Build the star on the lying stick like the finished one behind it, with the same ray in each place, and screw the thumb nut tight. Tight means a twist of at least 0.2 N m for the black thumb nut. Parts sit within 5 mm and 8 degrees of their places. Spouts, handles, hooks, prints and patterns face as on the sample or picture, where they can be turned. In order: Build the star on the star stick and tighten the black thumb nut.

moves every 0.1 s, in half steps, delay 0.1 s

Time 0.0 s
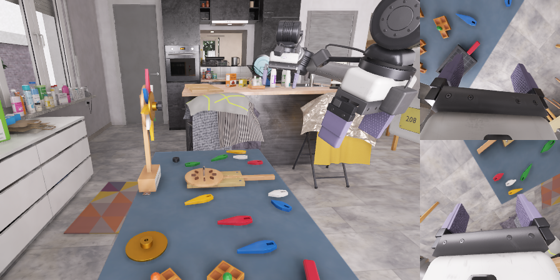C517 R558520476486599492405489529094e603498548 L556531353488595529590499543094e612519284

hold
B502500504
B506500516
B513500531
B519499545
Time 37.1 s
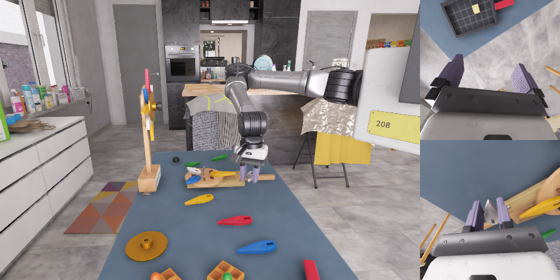C517 R527589429500600500407500536028e525513505 L572531304476595520561499579094e654520269

R476500509500464500500
R474500508500462500500
R474500508500462500500
R474500508500462500500
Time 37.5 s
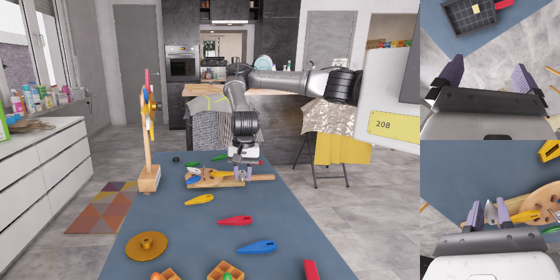C517 R520589431500600500400500505028e526513507 L572531305476595520561499579094e654520269

R476500509500462500500
R476500509501462501500
R474500508501462501500e501494504
R474500508500462500500e501492501
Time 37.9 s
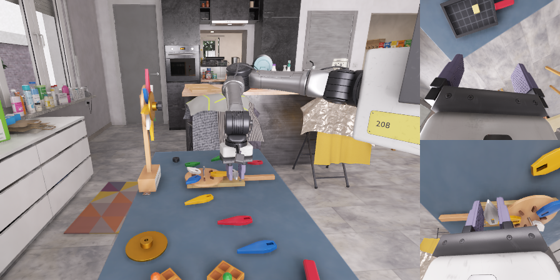C517 R515589433499600500402499479028e526513508 L572531305476595520561499579094e654520269

R474500508500462500500
R476500507500462500500
R477500508500462500500
R476500509500462500500
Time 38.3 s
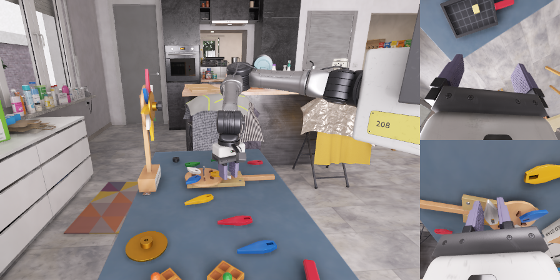C517 R510589434500600500412500452028e527512508 L572531305476595520561499579094e654520269

R476500509500464500500
R477500508500466500500
R480502505500470500500
R487506504500480500500
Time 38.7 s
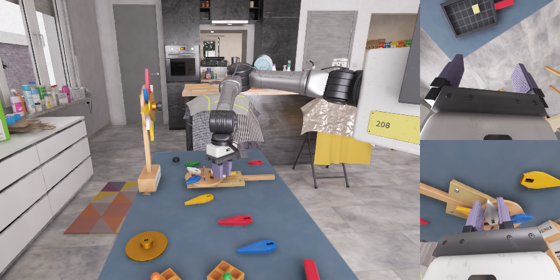C517 R505589436500600500428500430028e527513509 L572531305476595520561499579094e654520269

R493512501500490500500
hold
R500504500
hold
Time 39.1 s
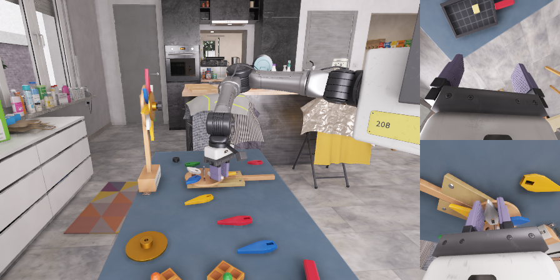C517 R503591436500600500433500425028e527513509 L572531304476595520561499579094e654520269

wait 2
R500502500
R500506500
R500512500
R500516500
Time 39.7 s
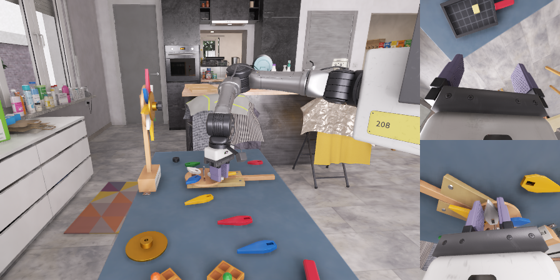C517 R503591437500600500433500425028e527514508 L572531305476595520561499579094e654520269

R501514499
R500510500e499496499
R500504500
hold
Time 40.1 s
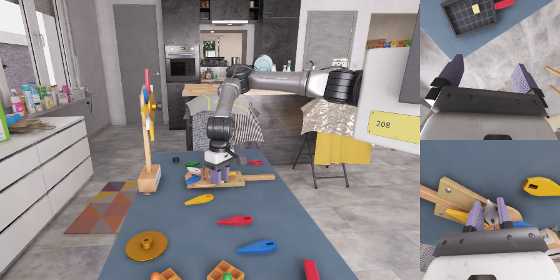C517 R503594436500600500433500425028e526514508 L572531305476595520561499579094e654520269

hold
hold
R500500500500500500510
R500500500500500500505
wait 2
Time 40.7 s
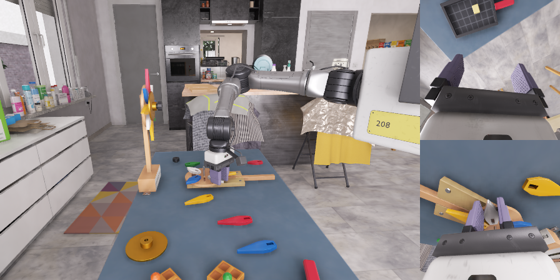C517 R503594436500600500433500425037e526514507 L572531304476595520561499579094e654520269

hold
hold
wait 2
R501486499500498500511
R502474493500496500500
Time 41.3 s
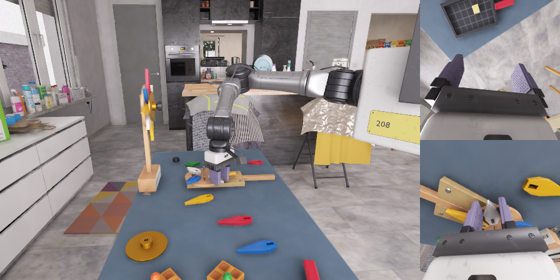C517 R503594436500600500433500425033e526514507 L572531304476595520561499579094e654520269

R506476472500490500500
R511486448500482500500
R517494423500472500500
R522500407500466500500e465488414
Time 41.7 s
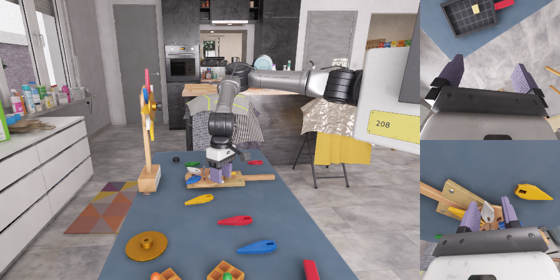C517 R505589430500600500440500420044e524512503 L572531305476595520561499579094e654520269

R523504400500462500500
R523504400500462500500
R525506401500462500500
R525506401499462499500
